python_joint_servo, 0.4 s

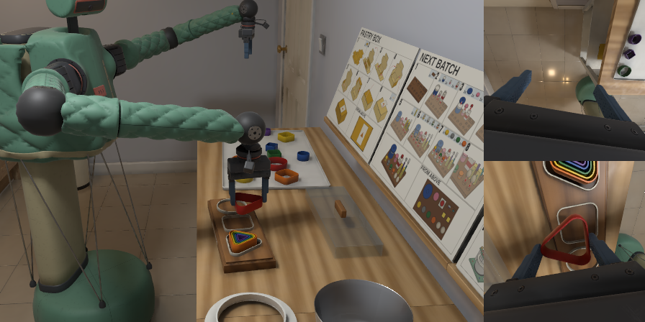R joints 108 65 -116 96 -83 80 -83, 779 -516 103, 0 0 -100, -93 -36 0, 79. L joints 99 82 -78 106 -83 109 -155, 630 608 315, 0 0 -100, 0 -100 0, 110. Torso joints 603. Base. Camera 930 -1704 704, -13 92 -38, 99 14 0
right.servo_j([1.893, 1.136, -2.029, 1.672, -1.451, 1.389, -1.442])
right.gripper.move(0.079)
left.servo_j([1.730, 1.430, -1.369, 1.844, -1.451, 1.905, -2.704])
left.gripper.move(0.110)
torso.move(0.603)
base.move(0.000, 0.000, 0.000)

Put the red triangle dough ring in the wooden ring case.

right.servo_j([1.897, 1.190, -2.045, 1.533, -1.452, 1.404, -1.594])
right.gripper.move(0.071)
left.servo_j([1.732, 1.428, -1.367, 1.841, -1.450, 1.909, -2.704])
torso.move(0.601)
